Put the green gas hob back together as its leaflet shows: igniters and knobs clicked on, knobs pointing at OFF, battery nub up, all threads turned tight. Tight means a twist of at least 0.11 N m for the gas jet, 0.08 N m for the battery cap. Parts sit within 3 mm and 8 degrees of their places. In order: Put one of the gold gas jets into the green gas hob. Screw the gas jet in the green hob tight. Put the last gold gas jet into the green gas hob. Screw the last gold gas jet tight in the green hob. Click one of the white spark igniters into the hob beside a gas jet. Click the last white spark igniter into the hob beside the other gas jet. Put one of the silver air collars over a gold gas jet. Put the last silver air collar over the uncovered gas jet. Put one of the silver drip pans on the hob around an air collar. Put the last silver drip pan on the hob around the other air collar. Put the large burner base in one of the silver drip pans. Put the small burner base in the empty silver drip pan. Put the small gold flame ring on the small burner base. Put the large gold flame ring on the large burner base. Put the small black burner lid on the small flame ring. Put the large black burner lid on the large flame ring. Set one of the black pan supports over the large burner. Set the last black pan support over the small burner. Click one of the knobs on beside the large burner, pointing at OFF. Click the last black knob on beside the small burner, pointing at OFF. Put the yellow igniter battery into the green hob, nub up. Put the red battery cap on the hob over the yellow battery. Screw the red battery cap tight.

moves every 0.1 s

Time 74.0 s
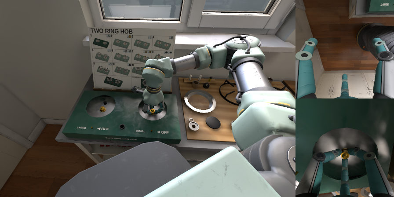C549 R504631346500600500580500560019t500483646i517508647m485510647e572556347 L372570281500600500590500543142t500582647i571459647m429459647e360528214 E475549

R501499499500559500500t500518490i477488485m522486485
R501499499500561500500t500517491i477489486
R501499499500562500500i477490487
R501498499500562500500i477491487m520487487
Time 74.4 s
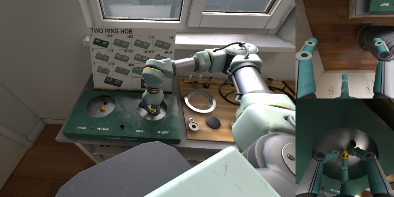C549 R504632346500600500600500490016t500485646i516507646m486508646e573561346 L372570281500600500590500543142t500582647i571459647m429459647e360528214 E475549

R501498499500562500500
R501498499500562500500
R501498499500560500500
R501498498500549500500
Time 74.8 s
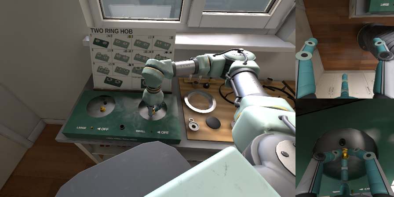C549 R504632346500600500565500424016t500485646i515508646m486508646e574566345 L372570281500600500590500543142t500582647i571459647m429459647e360528214 E475549

R501498498500537500500
R501498498500528500500
R501498498500525500500
R501498498500524500500
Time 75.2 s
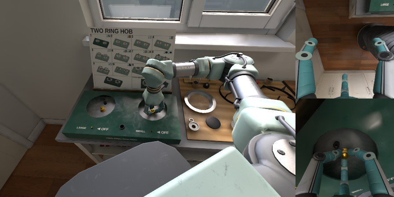C549 R504632346500600500528500404016t500484646i515508646m485507646e574569345 L372570281500600500590500543142t500582647i571459647m429459647e360528214 E475549

R500498498500524500500
R500498498500524500500
R500498498500524500500i478491487m522489486
R500498498500524500500
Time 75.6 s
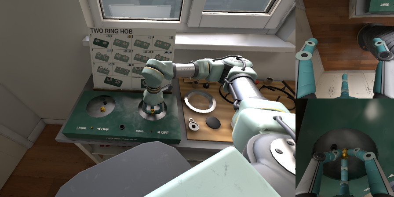C549 R504632346500600500498500400016t500484646i515508645m485508646e574572344 L372570281500600500590500543142t500582647i571459647m429459647e360528214 E475549

R500498498500524500500
R500498498500525500500
R500498498500525500500i476493487
R500498498500525500500
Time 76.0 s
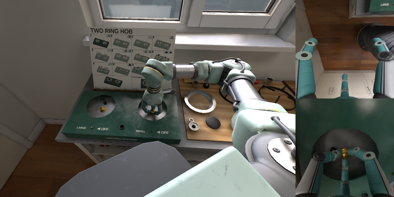C549 R504632346500600501468500405017t500484646i516507646m487509646e574574344 L372570281500600500590500543142t500582647i571459647m429459647e360528214 E475549

R501499498500524500500m519486487
R501499498500524500500
R501499498499524500500i476492486m517484487
R500498498500525500500
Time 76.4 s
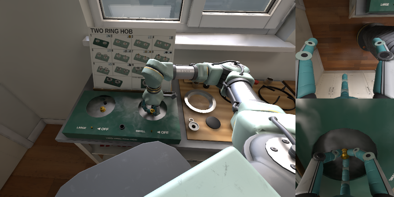C549 R504632346500600500441500419016t500484646i514507646m488511646e574577343 L372570281500600500590500543142t500582647i571459647m429459647e360528214 E475549

R500498499500525500500i477494487m517481486
R500498499500525500500
R500498499500525500500i477497487m516479486
R500498499500525500500m515478486
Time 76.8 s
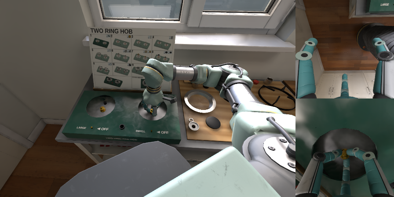C549 R504632346500600500419500441016t500484646i515505645m489513646e574579343 L372570281500600500590500543142t500582647i571459647m429459647e360528214 E475549

R500499499500525500500
R500499499500525500500i476498487m514476486
R500499499500524500500
R500499500500516500500t501517491i476501488m512473486
